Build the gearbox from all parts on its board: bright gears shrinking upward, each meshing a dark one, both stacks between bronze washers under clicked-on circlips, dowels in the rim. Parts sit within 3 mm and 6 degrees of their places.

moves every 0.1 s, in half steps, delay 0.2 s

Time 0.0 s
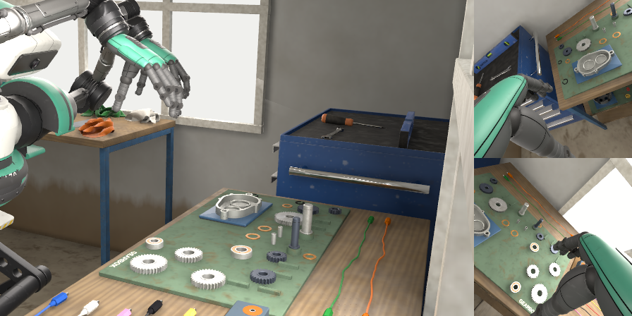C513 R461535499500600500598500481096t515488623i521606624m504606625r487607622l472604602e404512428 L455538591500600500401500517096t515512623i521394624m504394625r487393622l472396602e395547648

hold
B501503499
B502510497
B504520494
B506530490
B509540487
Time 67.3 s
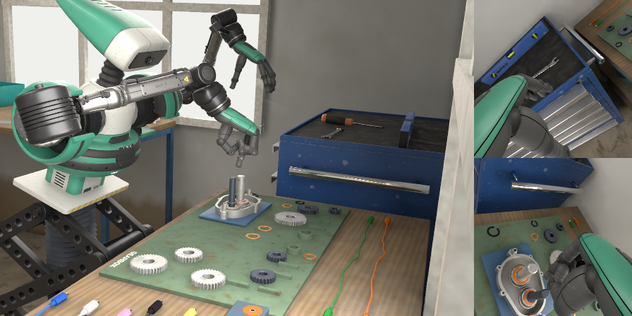C513 R505572546500600500597500525000t521544580i518548625m506544574r490540566l478539560e418540486 L514538653500600499408500538096t515512623i521394624m504394625r487393622l472396602e467546722

hold
hold
hold
R500512500
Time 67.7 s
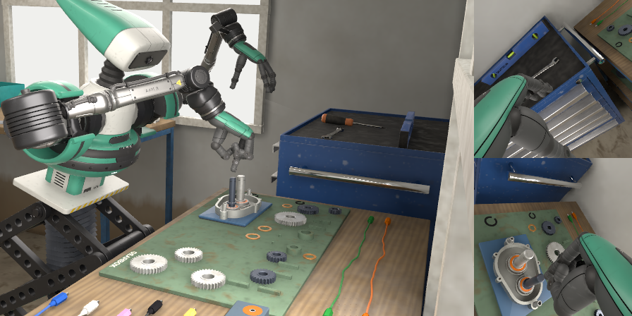C513 R503573542500600500597500525000t521544580i518548625m506544574r490540566l478539560e414541484 L514538653500600499408500538096t515512623i521394624m504394625r487393622l472396602e467546722

R500524500499500499500
R500528500
R500522500
R500524500
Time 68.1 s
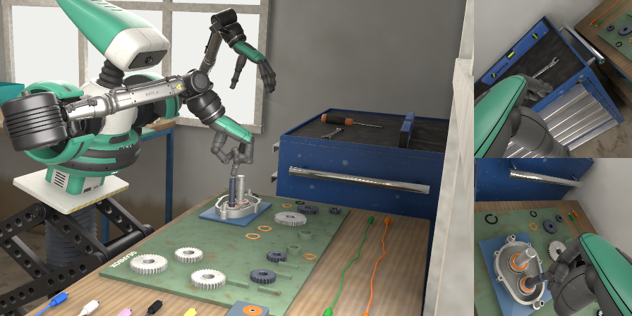C513 R504577542500600500597500525000t521544580i518547624m506544574r490540566l478539560e413542484 L514538653500600500408500538096t515512623i521394624m504394625r487393622l472396602e467546722

R501530499
R503534497i499503501
R503536497
hold
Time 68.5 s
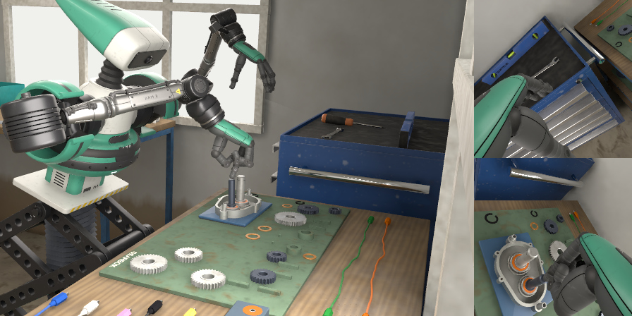C513 R504578542502600500597498525000t521544580i518543623m506544574r490540566l478539560e413543484 L513538654500600499408500538096t515512623i521394624m504394625r487393622l472396602e467546722

Ri498510503
hold
Ri497512504
Ri497512504
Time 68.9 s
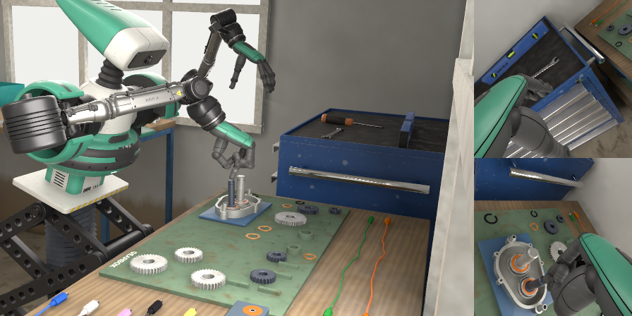C513 R505579542502600500597498525000t521543581i518542622m506544574r490540566l478539560e414544484 L513538654500600499408500538096t515512623i521394624m504394625r487393622l472396602e468547722

R500532494
R502536490
R502536487
Ri497515505
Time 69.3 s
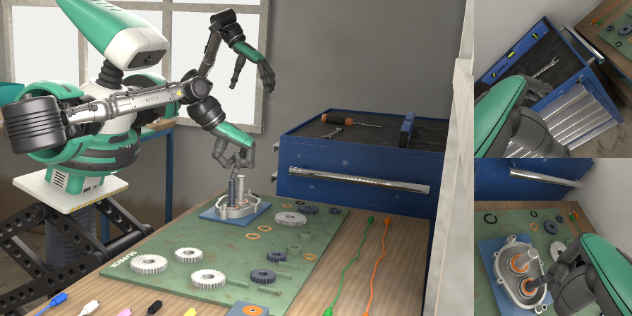C513 R505579542502600500597498525000t521544580i518542622m506544574r490540566l478539560e414544484 L513538654500600499408501538096t515512623i521394624m504394625r487393622l472396602e468547722

Ri497516505
R497536497
R497524497
R496506499i496519505
R499492499i496519505
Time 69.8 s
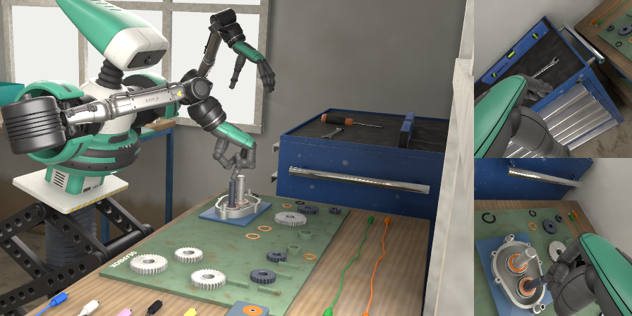C513 R505579541502600500597498525000t521544580i518542622m506544574r490540566l478539560e414544484 L513538654500600499408501538096t515512623i521394624m504394625r487393622l472396602e468547722

R500480500
R500480500i498510502
Ri501492498
Ri502487497
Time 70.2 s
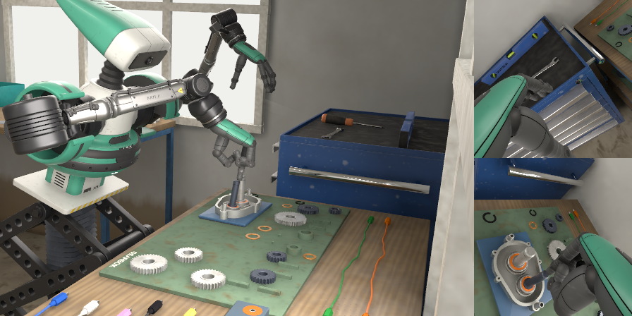C513 R505577541500600500597500525000t521544580i515560628m506544574r490540566l478539560e414544484 L514538653500600500408500538096t515512623i521394624m504394625r487393622l472396602e467546722

R500500500i502489497
hold
R497498494e494494500
R492496486i500502501e487494498
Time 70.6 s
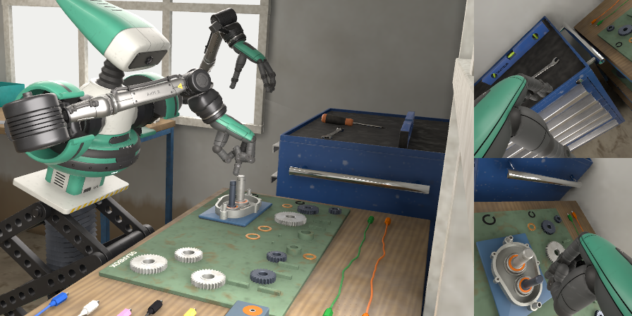C513 R504575541500600500597500525000t521544580i517548624m506544574r490540566l478539560e414543484 L513538653500600499408500538096t515512623i521394624m504394625r487393622l472396602e467546722

R486504477i500502501
R484522471
R482536470
R484544471
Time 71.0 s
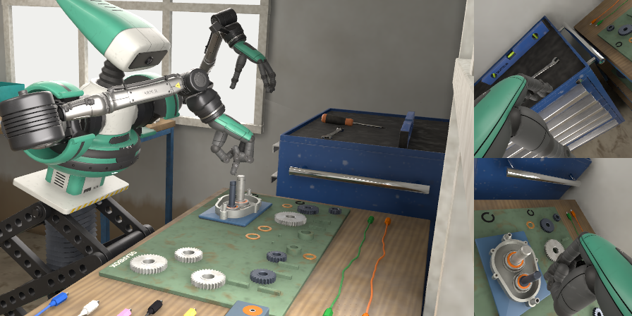C513 R503575539500600500597500525000t521544580i518547624m506544574r490540566l478539560e412543484 L514538653500600499408500538096t515512623i521394624m504394625r487393622l472396602e467546722

R486540477
R489532483
R493518490
hold
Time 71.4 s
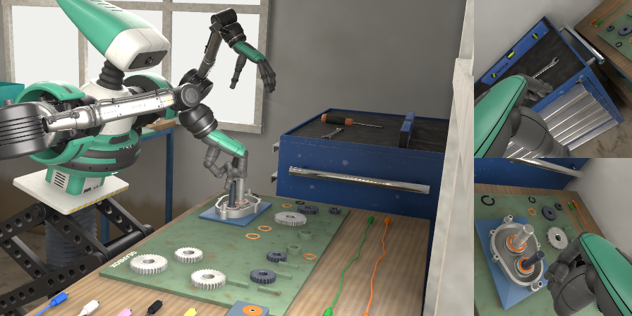C513 R500583533500600500597500525000t521544580i518548625m506544574r490540566l478539560e405547482 L514538653500600499408500538096t515512623i521394624m504394625r487393622l472396602e467546722

hold
hold
R501512499
R501522499
R501526499
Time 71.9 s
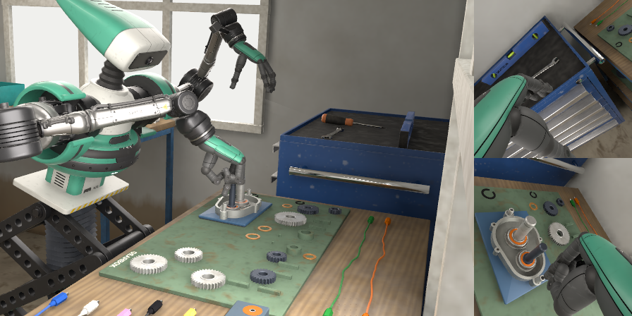C513 R499585532500600500597500525000t521544580i518548625m506544574r490540566l478539560e404548481 L514538653500600499408500538096t515512623i521394624m504394625r487393622l472396602e467546722

R500522500
R500520500
R499526501i499501500
R499532499
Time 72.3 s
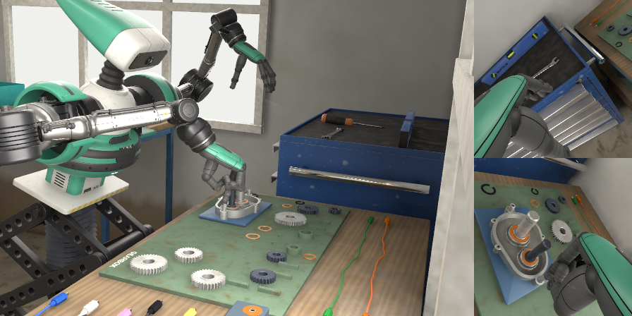C513 R500589531501600500597499525000t521544580i518547624m506544574r490540566l478539560e404549481 L514538653500600499408500538096t515512623i521394624m504394625r487393622l472396602e467546722

R499538499
R497538497500500506500
Ri498507503
Ri498509504
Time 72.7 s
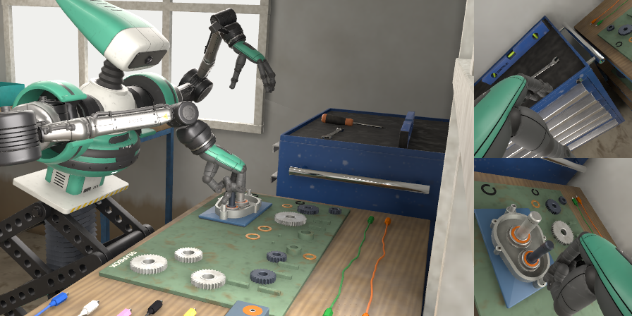C513 R500591532502600500597498525000t521544580i518542622m506544574r490540566l478539560e404550481 L513538654500600499408500538096t515512623i521394624m504394625r487393622l472396602e467546722

Ri498510504
hold
R499532493i498509503
R502536490i498510503
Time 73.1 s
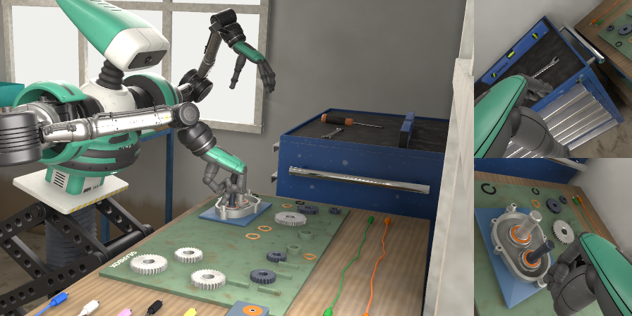C513 R500591532501600500597499525000t521544580i518541622m506544574r490540566l478539560e404550481 L513538654500600499408500538096t515512623i521394624m504394625r487393622l472396602e467546722

R503536489i498511504
R500534489i497514505
Ri497516506
R496532490i496518507
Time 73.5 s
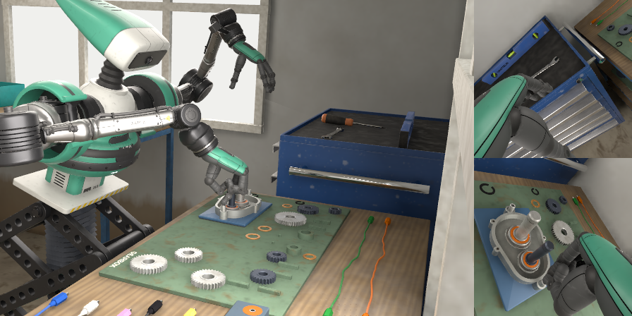C513 R501591532501600500597498525000t521544580i519538620m506544574r490540566l478539560e405550481 L513538654500600499408501538096t515512623i521394624m504394625r487393622l472396602e467546722

R494518491i496519507e494496500
R493500493i496519507
R497486491
R500476494
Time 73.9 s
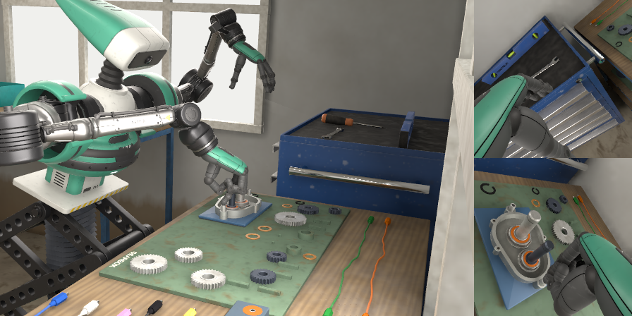C513 R500591532500600500597500525000t521544580i518544623m506544574r490540566l478539560e404549481 L513538654500600499408501538096t515512623i521394624m504394625r487393622l472396602e468547722

R501476499i500499500
R499486501i501495499
Ri501493498
Ri501494498
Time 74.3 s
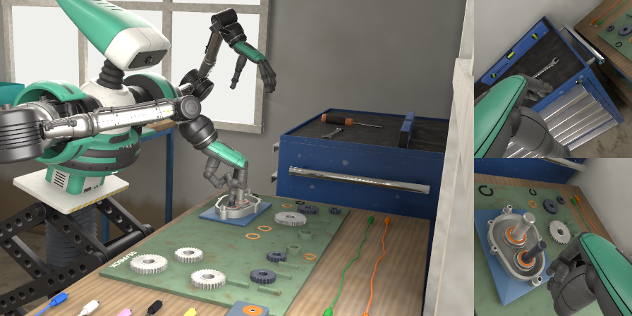C513 R500587531500600500597500525000t521544580i516555627m506544574r490540566l478539560e404548481 L514538653500600499408500538096t515512623i521394624m504394625r487393622l472396602e468546722

hold
Rt499500505i499505501
Rt498495525i497523505
Rt496473541i498542503
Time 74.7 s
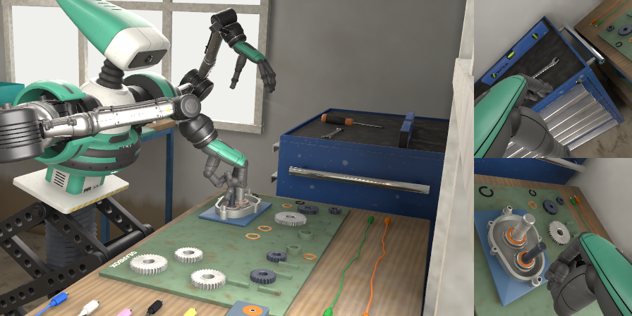C513 R500587531500600500597500525000t521544581i517548624m506544574r490540566l478539560e404548481 L514538653500600499408500538096t515512623i521394624m504394625r487393622l472396602e468546722

Rt495449535i499547498l501500500
Rt497453517i501533495
Rt498470500
hold
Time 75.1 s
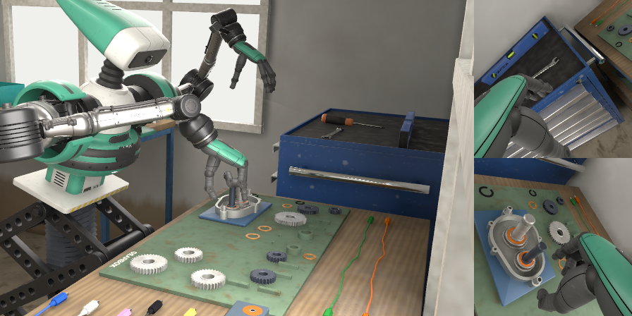C513 R500587531500600500597500525047t516507626i515595627m506544574r490540566l478539560e404548481 L514538653500600499408500538096t515512623i521394624m504394625r487393622l472396602e468547722

hold
hold
R506504492t500506501i500498500
R512506483t500512501i500493501
R520510475t500514500i499489501
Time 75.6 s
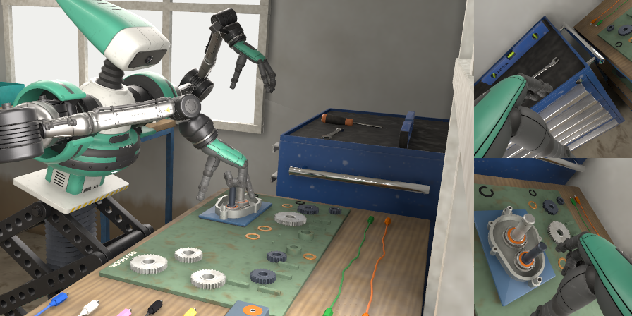C513 R500587531500600500597500525071t515488623i515605624m506544574r490540566l479539560e404548481 L514538653500600499408500538096t515512623i521394624m504394625r487393622l472396602e468547722

R525512468t500512495i500486497
R530516460t500512488i500486490
R535518453t501511484i501487484
R536520451t501510488i501489487
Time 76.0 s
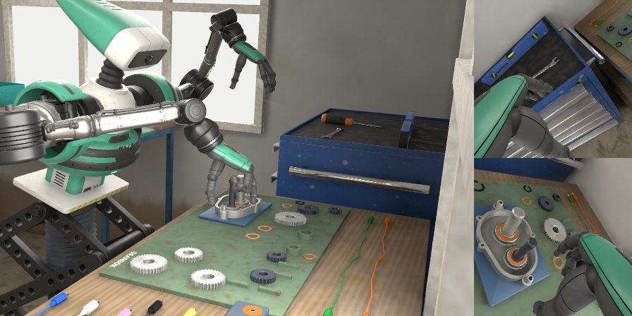C513 R504589526500600500597500525049t515504623i515592624m506544574r490540566l479539560e406549482 L514538653500600499408500538096t515512623i521394624m504394625r487393622l472396602e468547722

R533522454t500503497i500499499e513502502
R529518461t500507498i500495500m500500498r500500498l500501498
R523514469t500502498i500498497m500500499r500500499l500501500
R517512478t500502498i500499496m500500501r500500501
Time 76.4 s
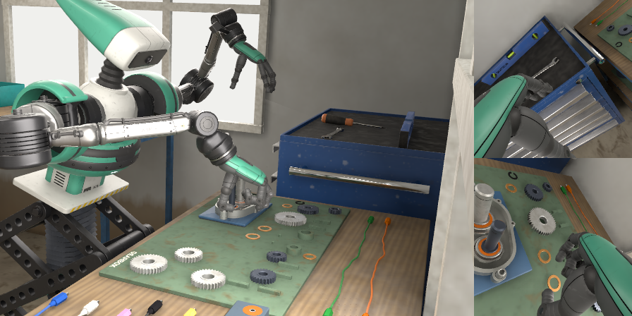C513 R511593517499600500597501525029t516517608i516578610m506544574r490540566l479539560e408550482 L514538653500600499408500538096t515512623i521394624m504394625r487393622l472396602e468546722

R512510483i500500498m500500501r500500501l501500501
R506506492t500503499i501494498l501500500
Rt501508498i502488497m500500497r500500497l500500498
Rt500501500i500499500m500500499r500500499l500499500
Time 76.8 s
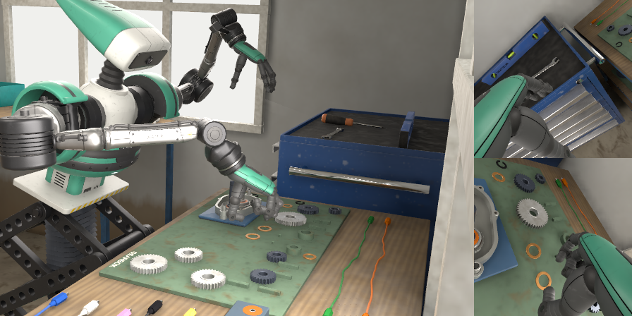C513 R515596511500600500597501525025t516520607i516576608m506544574r490540566l478539559e411551482 L514538653500600499408500538096t515512623i521394624m504394625r487393622l472396602e467546722

Rt500497501i499505502m500500501r500500501l500500501
R499502499
R499520499
R497536500
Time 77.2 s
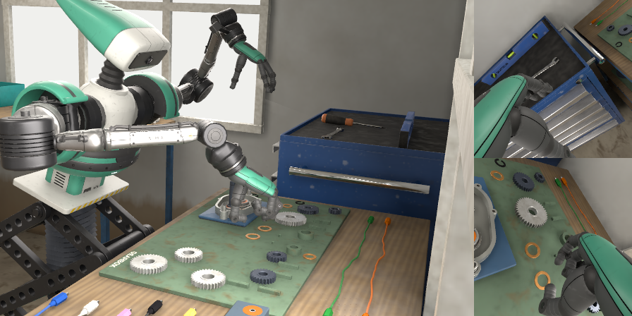C513 R515596511500600500597500525020t516522606i517571607m506544573r490540565l479539559e411551482 L514538653500600499408500538096t515512623i521394624m504394625r487393622l472396602e467546722

R497542500
R500532500t500503500i500497500
R500522500t501505500i501495500
R500512500i501495500
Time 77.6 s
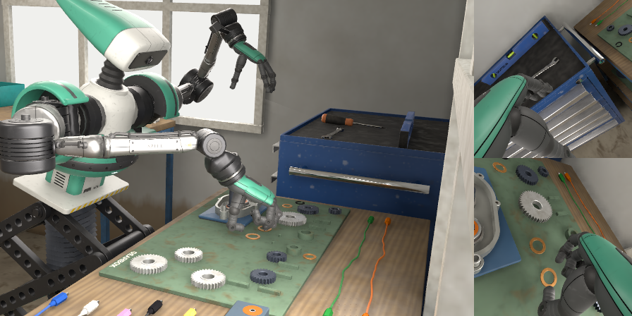C513 R515602511500600500597500525024t516520607i516574608m506544574r490540566l478539560e410553482 L514538653500600499408500538096t515512623i521394624m504394625r487393622l472396602e467546722

Rt501503500i501495500
Ri500495501
Rt500502500i500495501
Rt500501500i500498500
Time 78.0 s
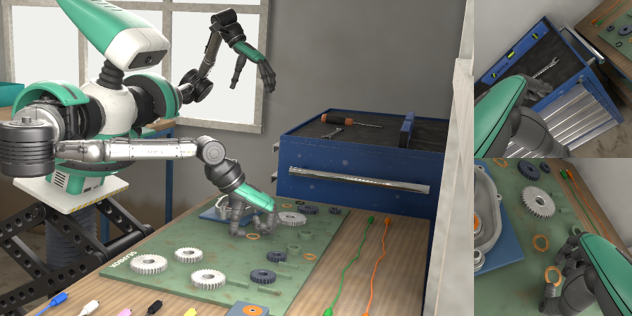C513 R515604511500600500597500525016t517525606i517569607m506544574r490540566l478539560e410554482 L513538653500600499408500538096t515512623i521394624m504394625r487393622l472396602e467546722

Rt500501499m500500499r500500499l500500499
Rt500503499i500497499m500500497r500500497l501500497
hold
R499498499t500503499i501495499m500500497r500500497l501500497
R499490499m500500497r500500497
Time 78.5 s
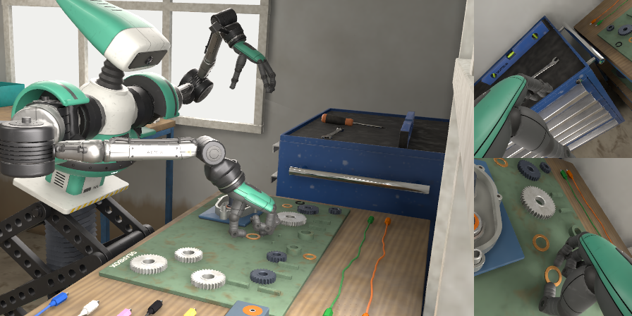C513 R515604511500600500597500525015t517525606i517567607m506544572r490540564l479539558e410554482 L513538653500600499408500538096t515512623i521394624m504394625r487393622l472396602e467546722

R500482500m500500497r500500497l500500498
R500474503
R497464508m500500497r500501497l500501498
R495456518e501480501
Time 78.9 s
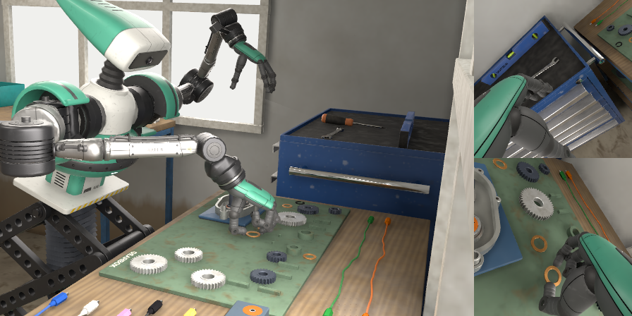C513 R515602511500600500597500525015t517525607i518566608m506544569r490540561l479539555e410554482 L514538653500600500408500538096t515512623i521394624m504394625r487393622l472396602e467546722

R495446538500502500500
R493440559m500501498r500501499l500501499
R490440576500504500500
R487444587500506500500
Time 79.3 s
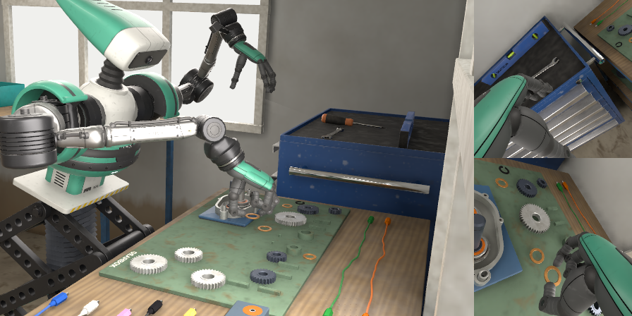C513 R514593516500600500597500524015t517525607i518567608m506544566r490541558l479541553e411550482 L514538653500600500408500538096t515512623i521394624m504394625r487393622l472396602e468546722

R487452593500506500500
R487460593500506500500e534470515
R487468587500506500500e532466516
R489476578
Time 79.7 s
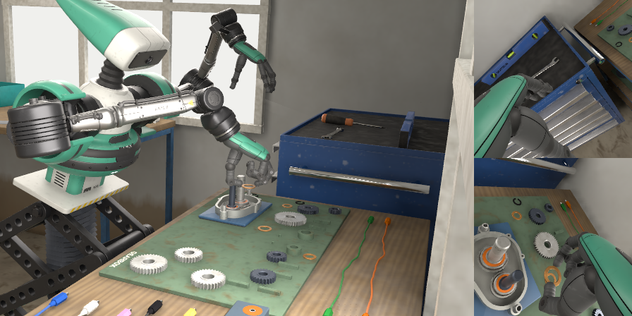C513 R512582534500600500598500520015t517525607i518567608m506545565r490542558l478541553e415546484 L514538653500600500408500538096t515512623i521394624m504394625r487393622l472396602e468546722

R492486561501502501500
R494492542
R495498521
hold
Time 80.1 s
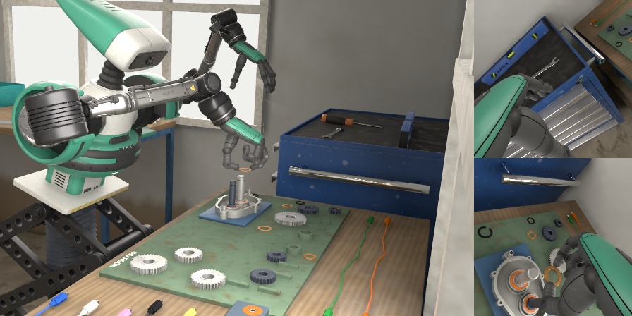C513 R510578549500600500598500517015t517525607i518567608m506545565r490542558l478541553e422540487 L514538653500600499408500538096t515512623i521394624m504394625r487393622l472396602e467546722

hold
hold
R498502507484500498500
R495506515469500494500
R493508521462500492500
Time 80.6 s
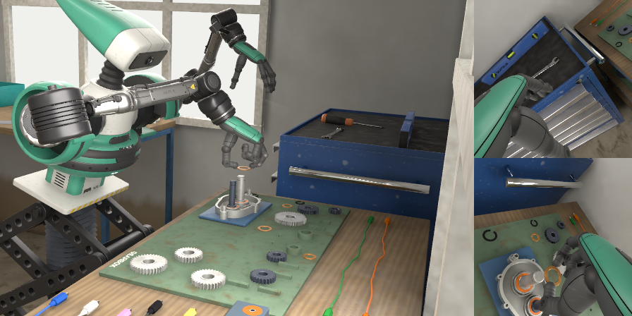C513 R510577551500600500598500518015t517525607i518567608m506545565r490542558l478541553e423540488 L514538653500600500408500538096t515512623i521394624m504394625r487393622l472396602e467546722

R493512518462500492500
R496514513461500494500
R497516508463500494500
R500518506476500495500
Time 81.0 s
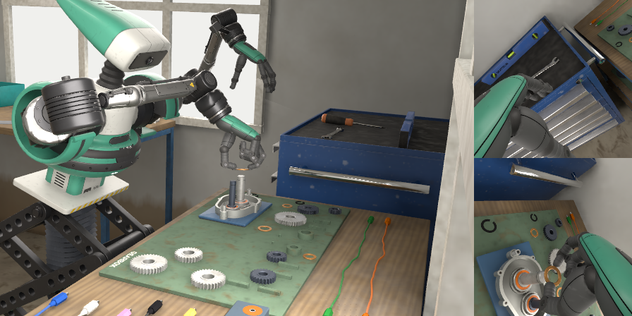C513 R509579553504597477598500517015t517525607i518567608m506545565r490542558l478541553e429535492 L514538653500600499408500538096t515512623i521394624m504394625r487393622l472396602e467546722

R500518503e510492510
R500512497e500498500
R500504494
R499502493510500502500
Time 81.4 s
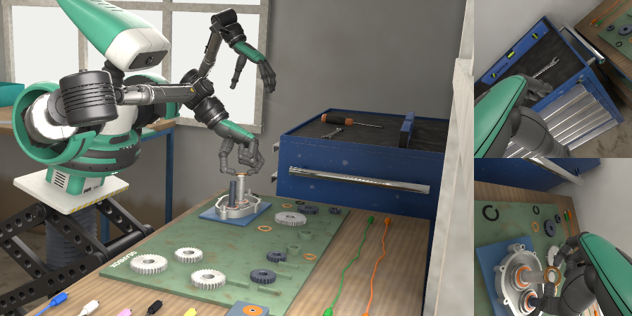C513 R509582553507591460599500517015t517525607i518567608m506545565r490542558l478541553e434533497 L514538653500600499408500538096t515512623i521394624m504394625r487393622l472396602e467546722

R500502494518500505500
R502502493530500505500t500504499i501494498r499501499
R500502494537500506500
R500504494538500508500
